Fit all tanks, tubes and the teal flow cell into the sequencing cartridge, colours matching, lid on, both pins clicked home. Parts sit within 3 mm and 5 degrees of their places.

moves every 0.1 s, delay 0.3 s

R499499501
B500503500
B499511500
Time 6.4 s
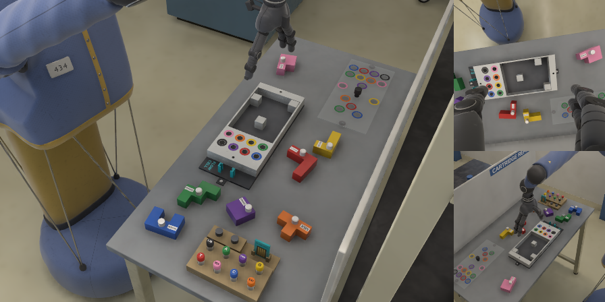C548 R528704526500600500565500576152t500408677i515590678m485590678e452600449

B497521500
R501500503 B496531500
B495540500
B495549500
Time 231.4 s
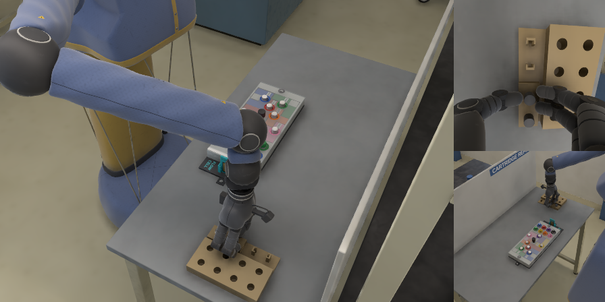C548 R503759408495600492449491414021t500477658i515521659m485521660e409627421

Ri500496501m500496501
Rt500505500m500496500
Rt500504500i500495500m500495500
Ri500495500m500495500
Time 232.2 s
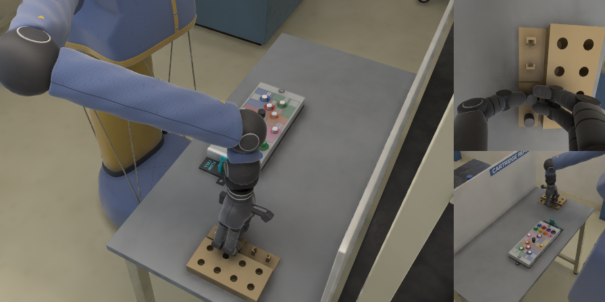C548 R503759408496600492449491414009t500483659i515514660m485515661e409627421

Rt500508496i500495498m500495498
R500496502t500507497i500494498m500494498
R500487502
R500477501
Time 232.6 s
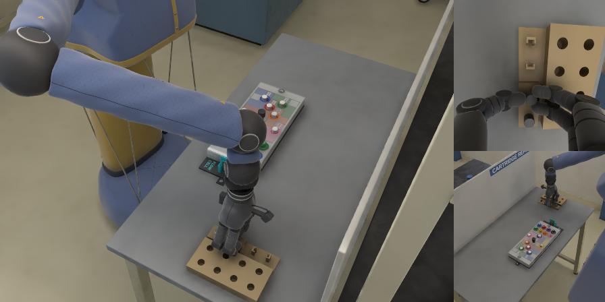C548 R503759408496600492449491414008t500484657i515514659m485514659e409627421

R500469501t500507497i500494498
R500466501t500508497
R500466502
R499468503
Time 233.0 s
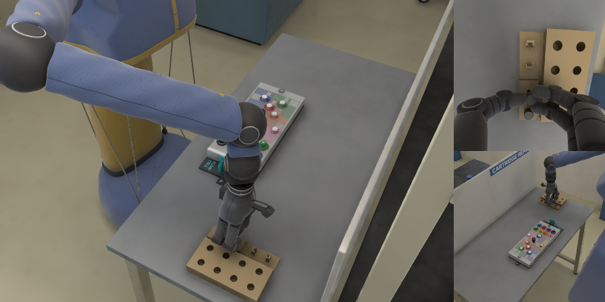C548 R503751408496600492449491414007t500484658i515513659m485513660e407623421

R500471512501506500500e500487504
R500476524501514500500i500493497m500494497
R501483536500521500500
R501490544501526500500e505498501
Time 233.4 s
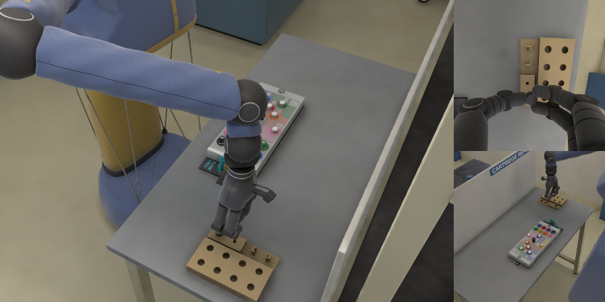C548 R503739409496600492448491415006t500485658i515514660m485514660e405619422

R501495550501529500500e508490504
R501497553501532500500e510491504
R500498556501533500500e510498502
R500499557501534500500e511502501
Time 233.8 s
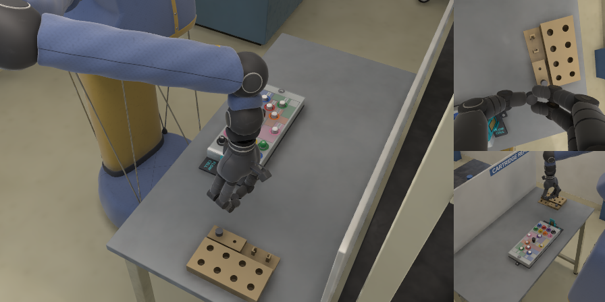C548 R503733424495600495423493436006t500485658i515513660m485514660e405615424

R500500555501533501500e516492505
R501501555501532501500e518491506
R501502552501530501500e517500503
R500505546501527501500e515508500
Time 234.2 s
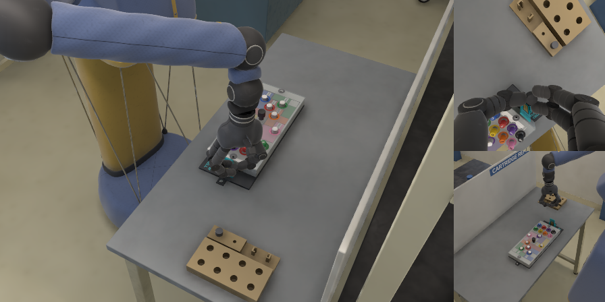C548 R503733450493600498401493486006t500485658i515513660m485514660e411610426

R501510538501523501500
R500516530501518501500
R500521518501510500500
R500523507
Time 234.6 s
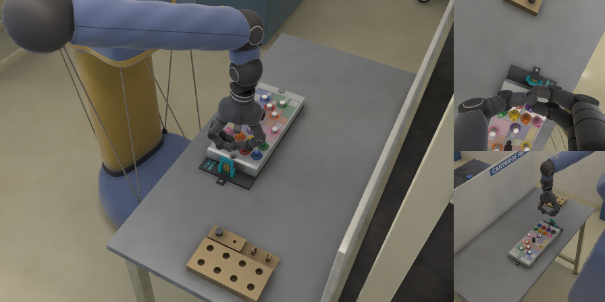C548 R503735468492600501403492523006t500485658i515513660m485514660e417609428

R500520501
R500514501500500500500
R500506502
hold
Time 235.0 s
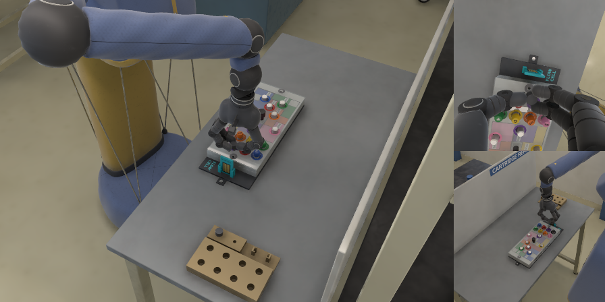C548 R504744474492600503407491535006t500485658i515513660m485514660e422616426

hold
hold
hold
hold
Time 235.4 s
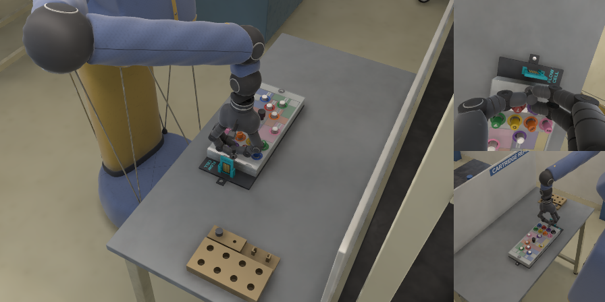C548 R504747474492600503407491535006t500485658i515513660m485514660e423618426

hold
R499502502500500502500
R499505502500500503500e509501502
R500507502500500503500
R500506502500500501500
R499504502
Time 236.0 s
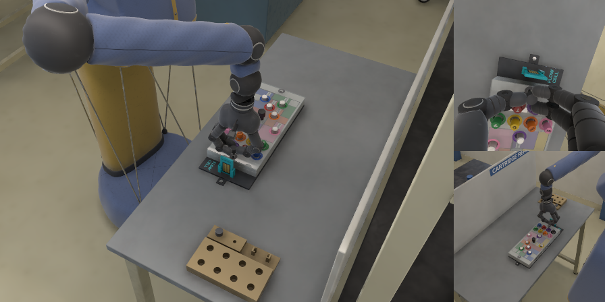C548 R503748475490599503407490535006t500485658i515513660m485514660e425618426

hold
R500499501
hold
hold
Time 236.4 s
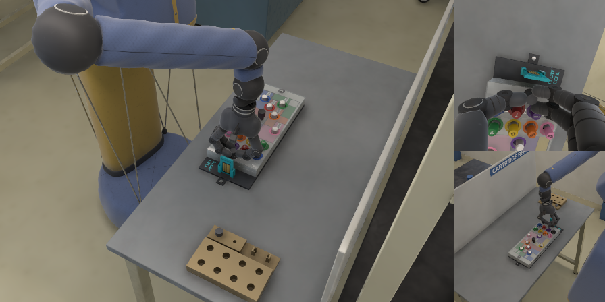C548 R503751475488599503407488535006t500485658i515513660m485513660e427619427

hold
hold
hold
hold
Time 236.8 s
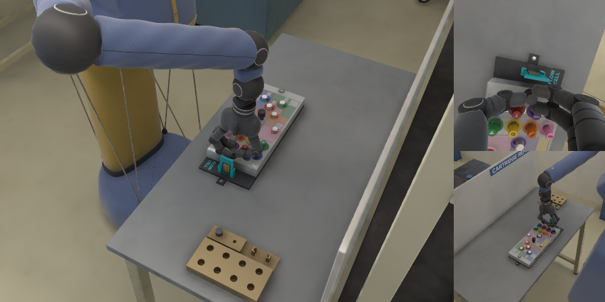C548 R503751475489599503407488535006t500485658i515513660m485513660e427619427

R500501501t500511493i500489494m500490495
R500502501t500515491i500486492m500487493
R500503501t500515490
R500505501t500516491i500486493m500487494
R500509501m500487494
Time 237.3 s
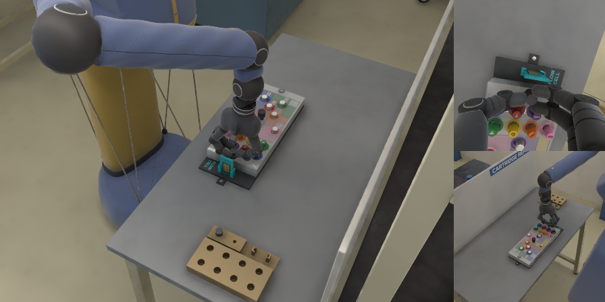C548 R503751475489599503407488535005t500485658i515513659m485513659e427620426

R500512501
R500512501
R499513501
hold
